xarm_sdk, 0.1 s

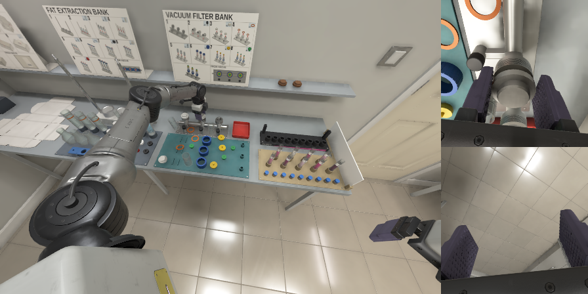R 464 -138 1199, 0 0 -100, 0 -100 0, 94. L 494 699 888, 0 0 -100, 80 61 0, 47. Head 55 54. Camera 201 60 1514, 33 48 -81, 82 -57 0
right.set_servo_cartesian([464.2, -137.8, 1199.3, 180.0, 0.0, 0.0])
right.set_gripper_position(850)
left.set_servo_cartesian([493.7, 698.9, 888.3, 179.9, 0.2, 127.3])
left.set_gripper_position(423)
head.move(55.4, 54.4)

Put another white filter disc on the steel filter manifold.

right.set_servo_cartesian([464.2, -137.6, 1199.4, 180.0, 0.0, 0.0])
left.set_servo_cartesian([493.7, 698.9, 882.2, 179.9, 0.1, 127.3])
left.set_gripper_position(398)
